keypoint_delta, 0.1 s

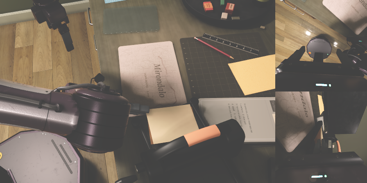R -8 693 403, 98 19 -5, 19 -98 -1, 3. L -253 565 591, 0 100 0, 59 0 -81, 110. Camera 1507, -4 83 56, 100 4 0

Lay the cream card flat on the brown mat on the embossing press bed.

R500500500497512500502487500 L500500500500500500500500500
